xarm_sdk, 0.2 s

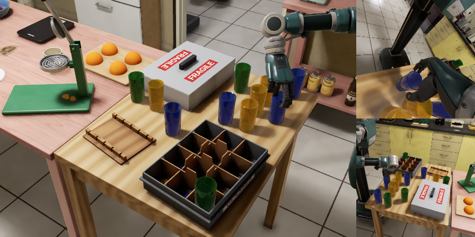R 354 -305 97, 0 0 -100, -65 76 0, 66, tips 15 6 124, 24 87 125, 6 87 125, -10 40 66, -21 39 59. Camera 130 726 832, 39 -67 -63, -87 -50 0
arm.set_servo_cartesian([354.4, -305.2, 97.5, -179.8, -0.1, -139.7])
arm.set_gripper_position(582)
arm.move_thumb(14.6, 6.4, 124.2)
arm.move_index(24.0, 87.1, 125.4)
arm.move_middle(6.1, 87.2, 125.0)
arm.move_ring(-10.0, 40.2, 66.3)
arm.move_little(-21.1, 39.5, 59.4)

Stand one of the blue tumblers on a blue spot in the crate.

arm.set_servo_cartesian([354.7, -305.1, 95.7, -179.8, 0.0, -139.7])
arm.set_gripper_position(580)
arm.move_thumb(14.6, 8.0, 124.2)
arm.move_index(24.0, 85.7, 125.5)
arm.move_middle(6.1, 85.8, 125.0)
arm.move_little(-20.8, 39.5, 59.5)
